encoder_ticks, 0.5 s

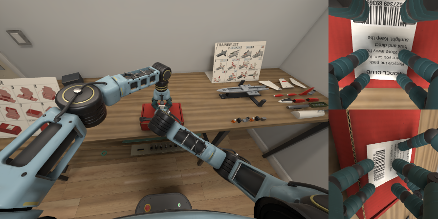R joints 31 8 -54 117 -7 -104 55, 478 -18 921, 68 -4 -73, 73 -4 68, 21, tips 19 -19 131, 19 19 131, -19 18 131, -19 -19 131. L joints 92 -4 -102 46 99 -81 -43, 564 -21 905, 3 0 -100, 3 100 0, 36, tips 18 26 131, 19 -26 131, -19 -26 131, -19 26 131. Torso joints 667. Base. Head -4 48. Camera 126 -5 1366, 67 -4 -74, -7 -100 0
2397,2142,1436,3378,1974,859,2671,21,19,-19,131,19,19,131,-19,18,131,-19,-19,131,3095,2000,882,2567,3178,1121,1563,36,18,26,131,19,-26,131,-19,-26,131,-19,26,131,667,0,0,2048,2004,2595

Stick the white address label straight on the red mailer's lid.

2355,2220,1396,3505,1922,866,2679,22,19,-19,131,19,19,131,-19,19,131,-19,-19,131,3096,1992,891,2546,3187,1100,1549,36,18,26,131,19,-26,131,-19,-25,133,-19,23,131,667,0,0,2048,2004,2595
